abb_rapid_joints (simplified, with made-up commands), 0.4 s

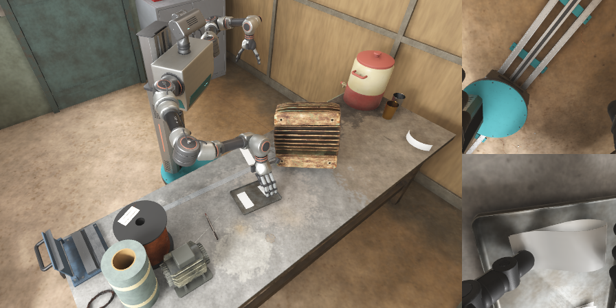R joints 80 50 -98 107 64 -79 102, 621 -341 24, 19 -17 -97, 73 -64 25, 71, tips 0 -14 143, 23 74 146, 0 75 146, -23 75 146. L joints 100 117 -83 130 -83 105 16, 231 502 202, 0 0 -100, 100 5 0, 126, tips 0 74 145, 23 -73 147, 0 -73 147, -23 -73 147. Torso joints 530. Base. Camera 842 -1308 1198, -27 66 -70, 93 38 0
T_ROB_R: MoveAbsJ [79.7,50.4,-98.4,106.7,64.1,-79.2,102.3], v10, fine, tool0;
T_ROB_R: g_MoveTo 70.7;
T_ROB_R: Set_thumb [0.0,-13.5,143.2];
T_ROB_R: Set_index [23.0,73.7,146.2];
T_ROB_R: Set_middle [0.0,74.9,145.9];
T_ROB_R: Set_ring [-23.0,75.0,146.1];
T_ROB_L: MoveAbsJ [99.5,117.1,-83.0,129.6,-83.2,104.8,15.7], v10, fine, tool0;
T_ROB_L: g_MoveTo 126.1;
T_ROB_L: Set_thumb [0.0,74.3,145.1];
T_ROB_L: Set_index [23.0,-73.2,146.8];
T_ROB_L: Set_middle [0.0,-72.9,146.6];
T_ROB_L: Set_ring [-23.0,-73.1,146.6];
Set_torso [530.2];
Set_base [0.0,0.0,0.0];

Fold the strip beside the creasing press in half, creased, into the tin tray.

T_ROB_R: MoveAbsJ [78.9,50.5,-100.0,109.6,57.2,-80.1,106.8], v30, fine, tool0;
T_ROB_R: g_MoveTo 74.2;
T_ROB_R: Set_thumb [0.0,-15.4,144.3];
T_ROB_R: Set_index [23.0,76.2,145.1];
T_ROB_R: Set_middle [0.0,76.9,145.1];
T_ROB_R: Set_ring [-23.0,76.9,145.2];
T_ROB_L: MoveAbsJ [99.5,117.1,-83.0,129.6,-83.2,104.8,15.8], v10, fine, tool0;
T_ROB_L: Set_thumb [0.0,74.3,145.0];
T_ROB_L: Set_index [23.0,-73.2,146.9];
T_ROB_L: Set_middle [0.0,-72.8,146.7];
T_ROB_L: Set_ring [-23.0,-73.0,146.7];
Set_base [-0.1,-0.2,0.0];
